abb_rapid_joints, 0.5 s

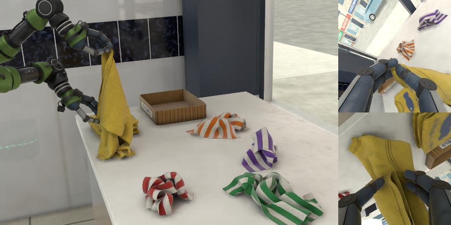R joints -49 12 73 -38 -94 -1, 520 72 155, 72 7 -69, 28 88 38, 35, tips 0 -27 146, 12 25 147, -12 26 147. L joints -25 2 124 3 -92 52, 580 53 410, 90 9 -44, -32 -56 -77, 0, tips 0 6 146, 12 -2 147, -12 -6 148. Torso joints 841. Base. Camera 346 -1485 644, 27 91 -30, 95 -30 -5
T_ROB_R: MoveAbsJ [-48.8,11.6,73.4,-38.4,-93.9,-0.6], vmax, fine, tool0;
T_ROB_R: g_MoveTo 35.3;
T_ROB_R: Set_thumb [0.0,-26.9,145.7];
T_ROB_R: Set_index [11.5,25.4,146.8];
T_ROB_R: Set_middle [-11.5,25.8,146.5];
T_ROB_L: MoveAbsJ [-25.0,2.5,123.7,3.3,-91.9,52.1], vmax, fine, tool0;
T_ROB_L: g_MoveTo 0.0;
T_ROB_L: Set_thumb [0.0,5.8,145.6];
T_ROB_L: Set_index [11.5,-2.5,146.9];
T_ROB_L: Set_middle [-11.5,-5.8,147.5];
Set_torso [841.2];
Set_base [0.0,0.0,0.0];

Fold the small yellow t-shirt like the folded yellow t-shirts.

T_ROB_R: MoveAbsJ [-48.9,11.6,73.5,-38.4,-94.0,-0.6], vmax, fine, tool0;
T_ROB_R: g_MoveTo 15.7;
T_ROB_R: Set_thumb [0.0,-15.6,145.7];
T_ROB_R: Set_index [11.5,15.0,146.8];
T_ROB_R: Set_middle [-11.5,16.6,146.5];
T_ROB_L: Set_thumb [0.0,-20.0,130.2];
T_ROB_L: Set_index [11.5,16.7,136.2];
T_ROB_L: Set_middle [-11.5,15.4,136.4];
Set_base [-0.2,0.0,0.0];
